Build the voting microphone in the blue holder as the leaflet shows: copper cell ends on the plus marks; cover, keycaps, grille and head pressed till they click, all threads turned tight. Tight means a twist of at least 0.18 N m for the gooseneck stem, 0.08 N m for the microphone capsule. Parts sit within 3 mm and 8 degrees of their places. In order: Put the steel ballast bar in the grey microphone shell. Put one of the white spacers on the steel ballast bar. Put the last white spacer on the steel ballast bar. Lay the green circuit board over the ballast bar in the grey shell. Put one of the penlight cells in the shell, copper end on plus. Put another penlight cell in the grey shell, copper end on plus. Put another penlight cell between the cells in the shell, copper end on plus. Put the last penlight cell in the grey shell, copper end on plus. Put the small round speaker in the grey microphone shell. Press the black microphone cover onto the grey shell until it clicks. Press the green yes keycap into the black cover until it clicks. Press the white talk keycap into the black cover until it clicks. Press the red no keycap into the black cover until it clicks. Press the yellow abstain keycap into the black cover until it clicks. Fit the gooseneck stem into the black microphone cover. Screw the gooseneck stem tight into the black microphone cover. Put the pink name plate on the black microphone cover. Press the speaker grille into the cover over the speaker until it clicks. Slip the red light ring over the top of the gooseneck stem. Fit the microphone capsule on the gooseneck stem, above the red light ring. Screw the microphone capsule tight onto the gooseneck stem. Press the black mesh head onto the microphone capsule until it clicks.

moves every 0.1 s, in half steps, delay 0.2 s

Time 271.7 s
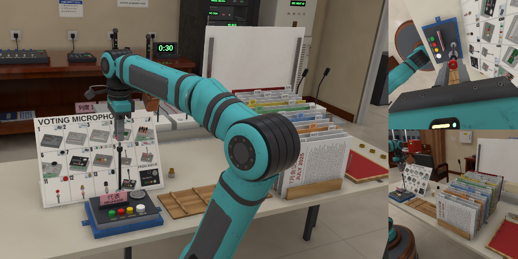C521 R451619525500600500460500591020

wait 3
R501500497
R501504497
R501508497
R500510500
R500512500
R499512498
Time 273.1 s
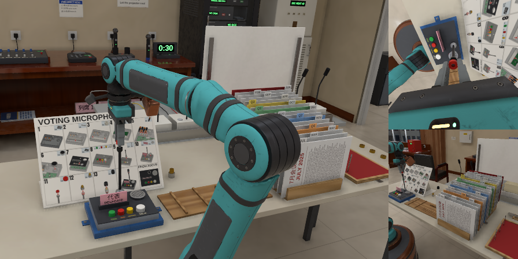C521 R451623525500600500460500591020

R499510498
R501510497
R502506499
R502504499
hold
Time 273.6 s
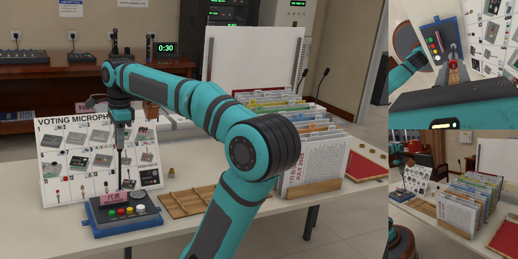C521 R451626525500600500460500591020

hold
hold
R501498497500500500510
R499498498500500500508
hold
hold
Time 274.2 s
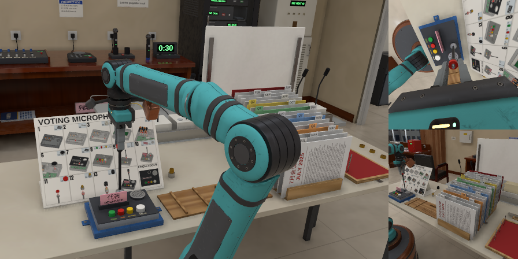C521 R451626525500600500460500591030

R501496497
R501482497
R501462497
R504436500
R515418503500498500500
R552430512501492502500
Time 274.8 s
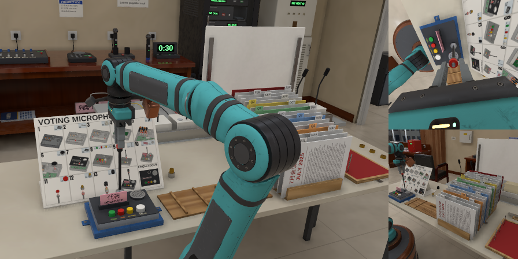C521 R451624525500600500460500591028

R591454525503486501500
R615480535503482501500
R616494541502480499500
R610506551502478499506
R605514566504474498500
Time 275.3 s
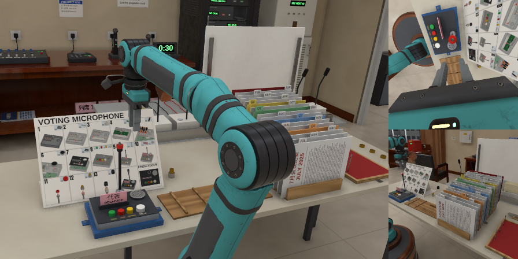C521 R465611529499600501453499588028

R598520583504472500500
R582530603504470500500
R564542620504468500500
R540556631504466500500
R520568633503466501500
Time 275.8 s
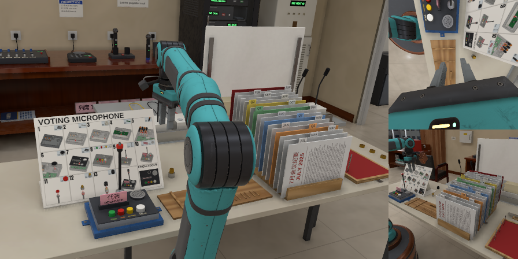C521 R488614545497600502436497577034

R505584625503468501500
R496598614503470501500
R494616592504472503500
R492628573504474503500
R494634547504480503500
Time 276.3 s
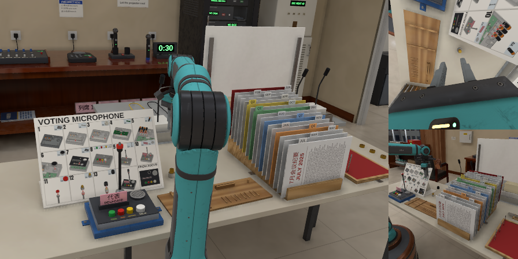C521 R493630574496600502419495558034

R497632527503484501500
R499618510
R499598503
R499568498
R501542497
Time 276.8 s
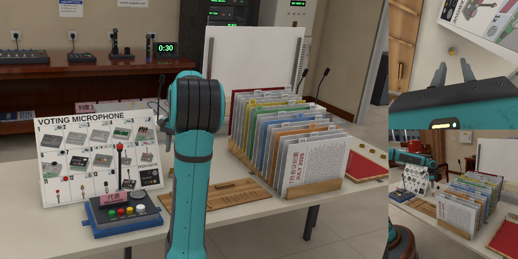C521 R492659585494600502411494544034

R501520497
hold
R499500498
hold
hold
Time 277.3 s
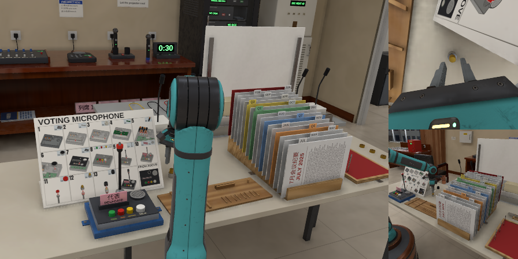C521 R492670585494600503411493544034

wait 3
R501522497
R500546496
R500556496
R501548497
R501534497
R501522497
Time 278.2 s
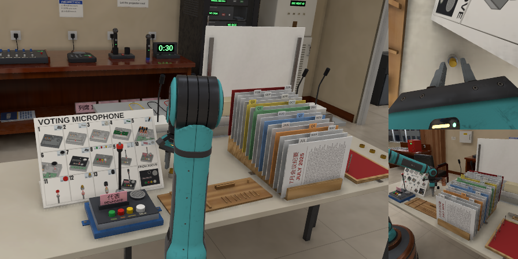C521 R492676585494600503411493544034

hold
R499504498502500499485
hold
hold
hold
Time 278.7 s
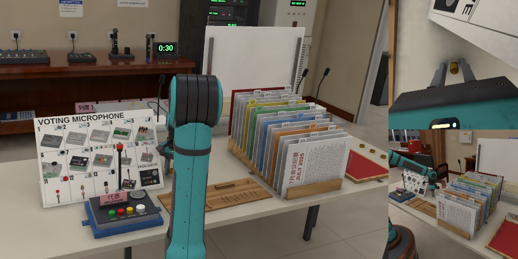C521 R492682584494600503411493544028

R499496498
R501482497501500502493
R502462499
R502434499
R499410498
R499384498500500500504
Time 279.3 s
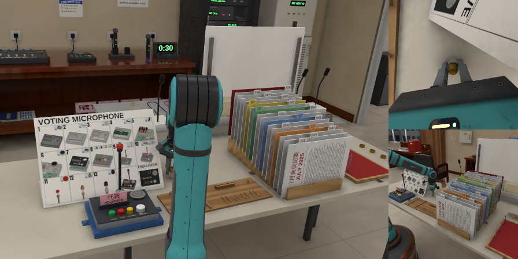C521 R492679584494600504411493544024

R499366498499494498500
R497358495499466498500
R494362489497436499500
R490374482497412499500
R487388477499402498500
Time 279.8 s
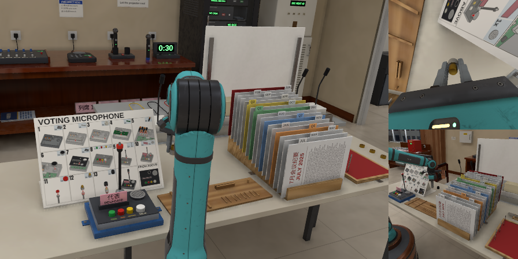C521 R491653584494600504408493538024

R484402470499398498500
R479414466499398498500
R476424461500398500500
R473432455500398500500
R471440452500398500500
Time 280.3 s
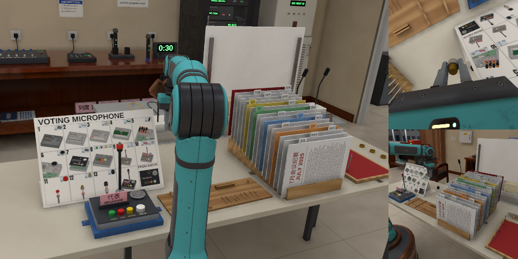C521 R488628579495600499406495465024

R469446451499398498500
R467454448499400498500
R465460444500400500500
R464466442500398500500
R464468442500398500500
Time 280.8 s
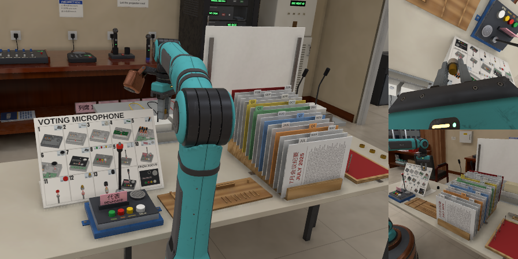C521 R481615568499600497461497408024

R461474442500398500500
R460478440500398500500
R458482436501398502500
R457484435501400502500
R456486433499400503500
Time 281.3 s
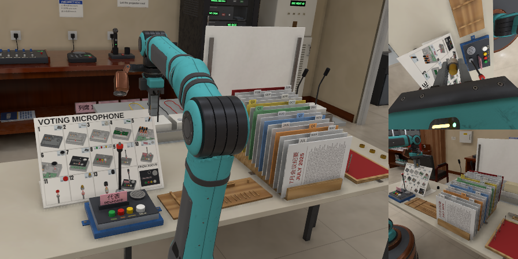C521 R473608555502600498541497409024

R453490430498400501500
R451492427498398501500
R448496421500400500500
R447508420499402503500
R449524423499410503500
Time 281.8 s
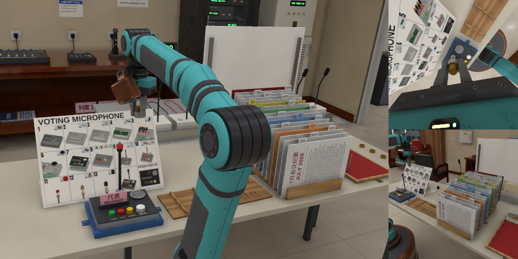C521 R462606540502600500594498466024

R460542440499424503500
R473556460498440501500
R487552480498462501500
R493538492498482501500
R498520496
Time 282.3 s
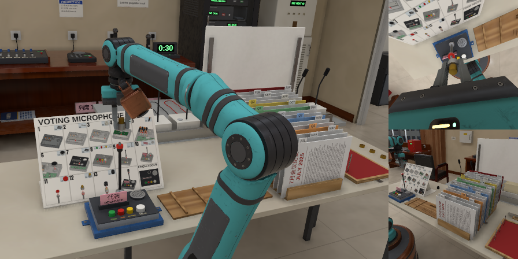C521 R452612525501600501595499532024

hold
R501500497
hold
hold
hold
hold
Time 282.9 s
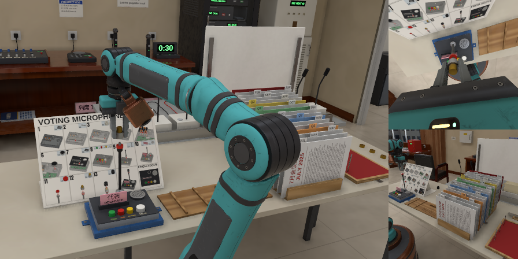C521 R451617524501600500592499540024

hold
R499500498
R500504500500498500500
R502508499
R502510499
R501510497
R499510498
R499510498
R499510498
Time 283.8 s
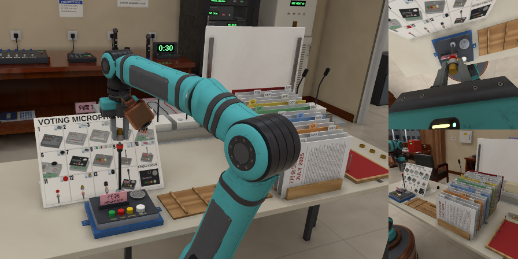C521 R452620525501600500591499541024

R501508497
R501508497
R502508499
R500508500
hold
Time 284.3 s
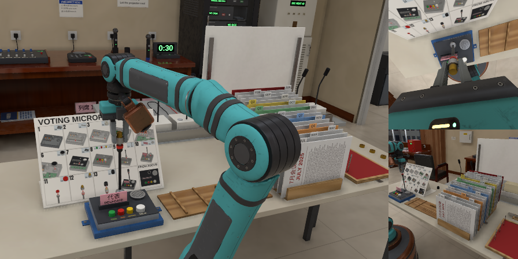C521 R451622525501600500591499541024

hold
R501502497500500500490
hold
R501502497500508500500
R499502498500546500500
R499502498500588500500
R499502498500616500500
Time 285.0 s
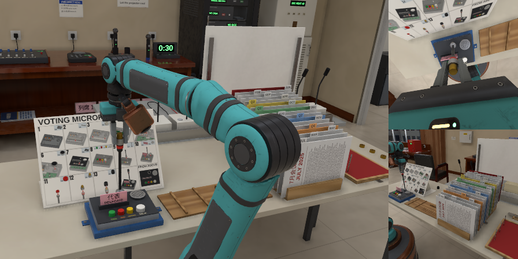C521 R452623525500600500593500538024

R500502500500626500500
R502502499500628500500
R502502499500628500500
R501502497502626499500
R501502497502626499500
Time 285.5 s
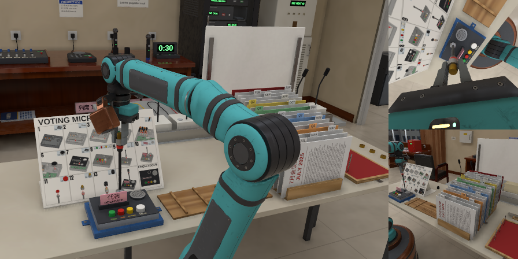C521 R451623525500600500586500449024

R502502499500628500500
R502504499500628500500
R502504499500628500500
R501502497502626499500
R501504497500628500500
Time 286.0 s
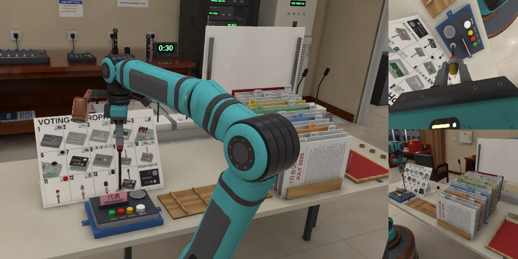C521 R451623525500600500503500400024

R501504497500628500500
R502504499500628500500
R501504497502626499500
R501504497502628499500
R501504497502628499500
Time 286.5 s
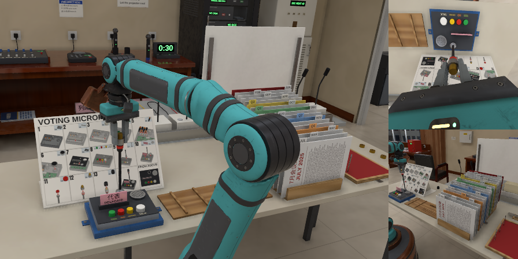C521 R451623525500600500417499444024

R501504497500628500500
R501504497500626500500
R501504497500626500500
R501504497500628500500
R501504497500628500500
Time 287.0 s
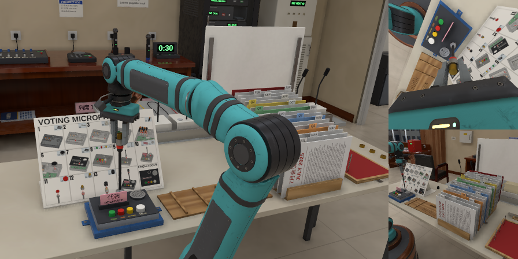C521 R452623525499600500409499541024

R501504497500628500500
R501504497500628500500
R501504497500628500500
R499504498499626498500
R499504498499614498500
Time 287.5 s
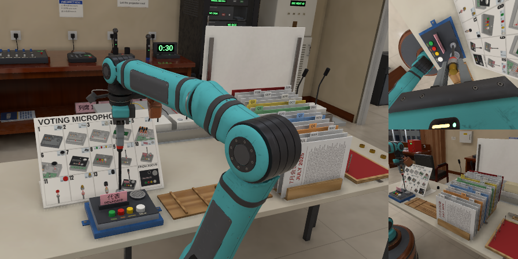C521 R452623525500600501486499599024

R499504498500598500500
R501504497500566500500
R501504497500534500500
hold
hold
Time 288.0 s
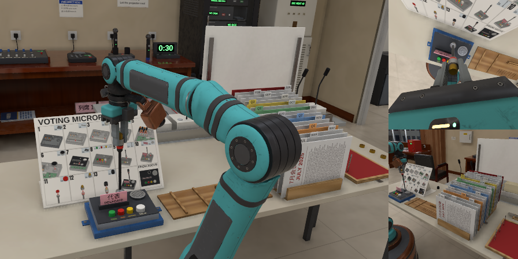C521 R452623525500600501558499581024

hold
R499498498
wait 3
R501498497500500500510
R501498497500500500509
hold
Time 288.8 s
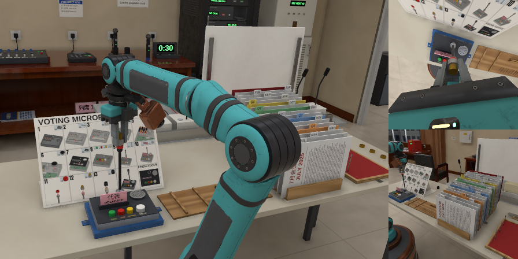C521 R452623525500600501560499580024

hold
R500500500500492500500
R500502500500456500500
R499502498500414500500
R501502497500384500500
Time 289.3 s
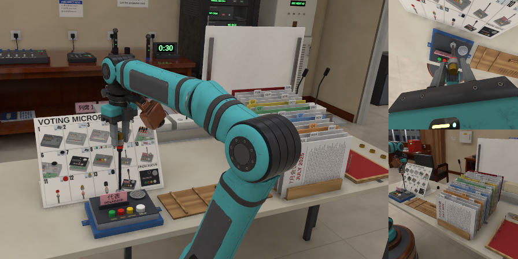C521 R452623525500600500557500582033

R501500497500374500500
R499498498502372499500
R499498498502374499500
R499498498500374500500
R502498499500374500500
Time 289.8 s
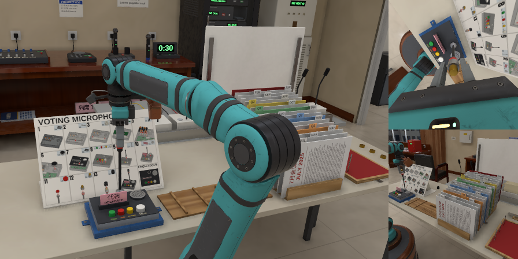C521 R451624525500600500469500595033

R502498499500372500500
R501498497501372502500
R499498498501374502500
R499498498500374500500
R499498498500374500500
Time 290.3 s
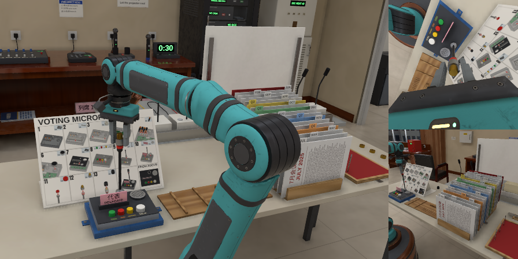C521 R452624525500600500403500524033

R501498497500374500500
R501498497498374501500
R501498497498374501500
R500500500500374500500
R500500500500372500500
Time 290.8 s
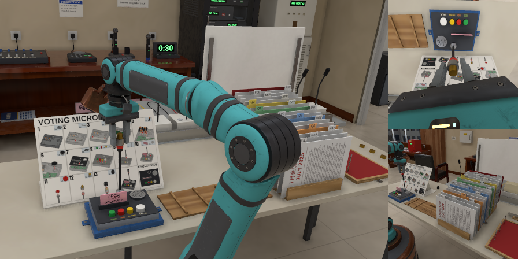C521 R451624525500600500428500430033

R501498497500372500500
R501498497498374501500
R501498497498374501500
R499498498500376500500
R499498498499392498500
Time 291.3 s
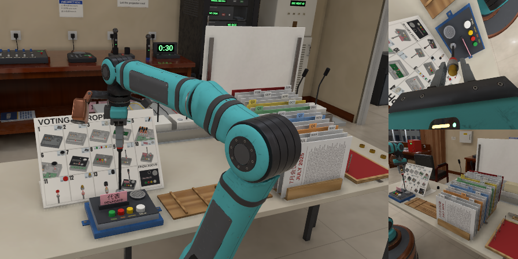C521 R452624525500600500522500402033

R501498497499414498500
R502498499499448498500
R500498500500476500500
hold
hold
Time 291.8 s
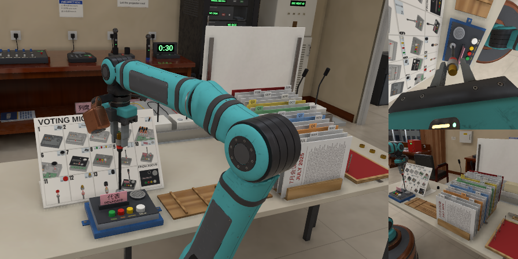C521 R452624525501600500579500439033

hold
R501498497500500500467
hold
hold
hold
R501500497500508500500
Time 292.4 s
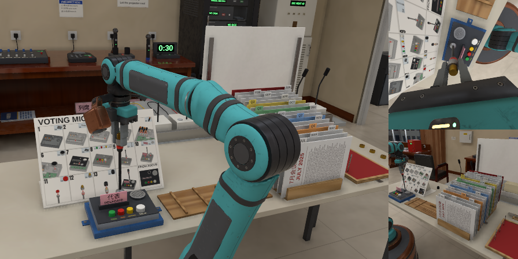C521 R451624525500600500580500440024

R501500497500546500500
R501500497500588500500
R501500497500618500500
R501500497500626500500
R501500497500628500500
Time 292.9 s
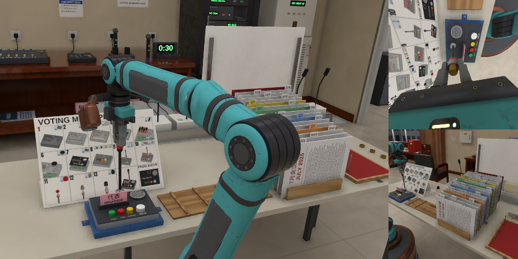C521 R451624525500600500555500416024

R501500497500628500500
R501500497502628499500
R501500497502628499500
R501500497502628499500
R501500497500622500500
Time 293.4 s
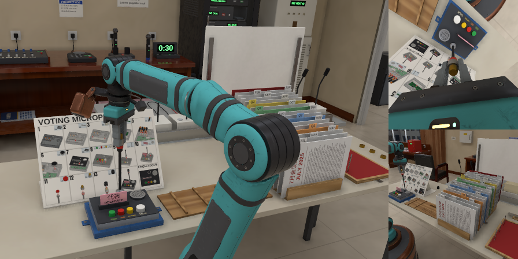C521 R451624525500600500467500406024

R501500497500596500500
R501500497502568499500
R501500497502550499500
R501500497500544500500
R501500497500542500500
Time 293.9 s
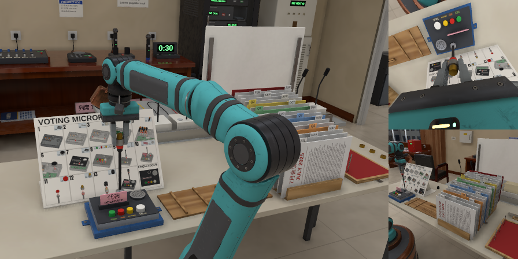C521 R451624525500600500406500465024

R501500497500546500500
R501500497500572500500
R501500497500602500500
R501500497500620500500
R501500497500626500500
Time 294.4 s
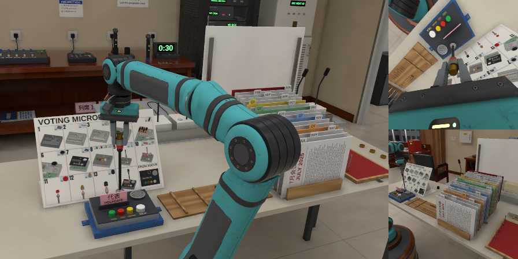C521 R451624525499600500400499509024

R501500497499626498500
R501500497499628498500
R501500497500626500500
R501500497500626500500
R501500497500626500500
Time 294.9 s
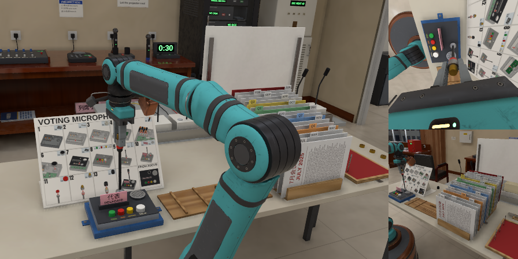C521 R452624525500600501455499589024

R501500497499624498500
R501500497500610500500
R501500497500588500500
R501500497500554500500
hold
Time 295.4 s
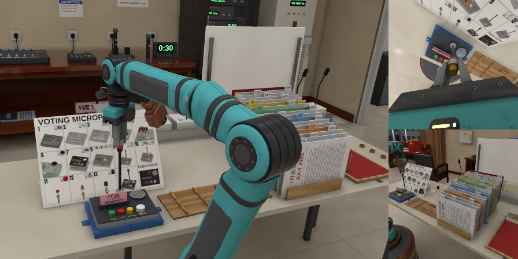C521 R452624525500600501546499589024

hold
hold
R501500497500498500510
R501500497500498500509
hold
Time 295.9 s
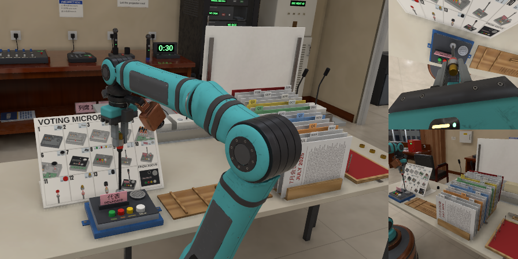C521 R452624525500600501561499580024

hold
R501498497500492500500
R499498498500456500500
R500498500500414500500
R500498500500384500500
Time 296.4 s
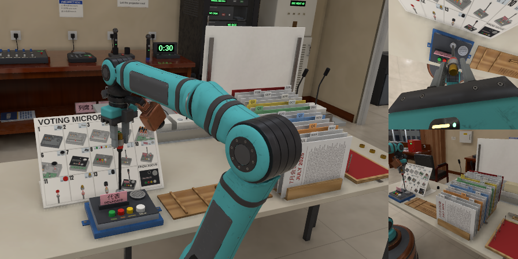C521 R452624525500600501557499582033

R502498499500374500500
R501498497502372499500
R499498498502374499500
R499498498502374499500
R499498498500374500500
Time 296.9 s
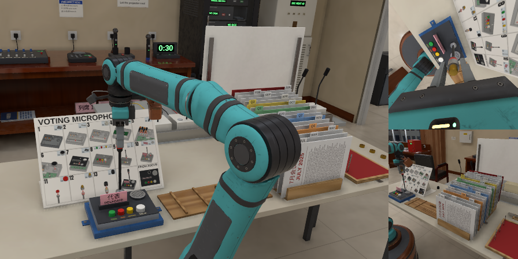C521 R452624525500600500469500595033

R501498497500374500500
R501498497500374500500
R501498497500374500500
R499498498500374500500
R500498500500374500500
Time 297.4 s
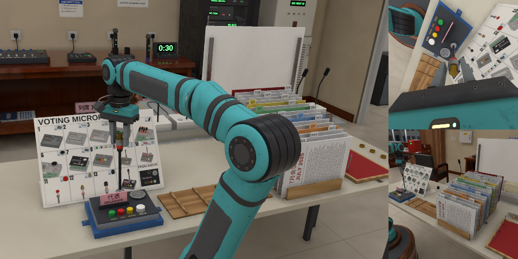C521 R452624525500600500403500525033

R500498500500374500500
R501498497498374501500
R501498497498372501500
R501498497498372501500
R499500498500374500500
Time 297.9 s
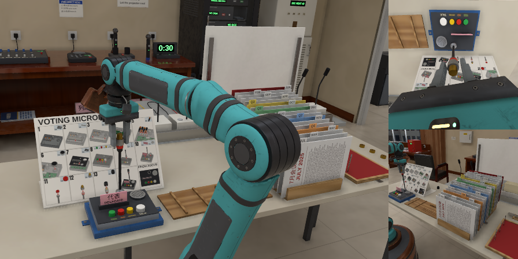C521 R451624525501600500428500431033

R499500498500374500500
R501498497500374500500
R502498499498374501500
R502498499498378501500
R500498500499392498500
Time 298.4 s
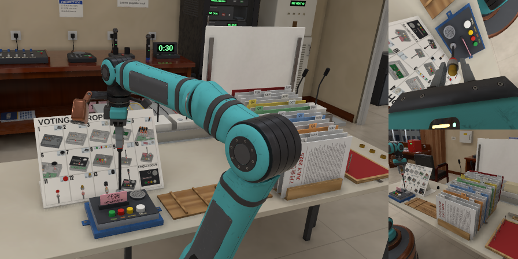C521 R451624525500600501521500402033

R499498498499412498500
R499498498499446498500
hold
R501498497500496500500
hold
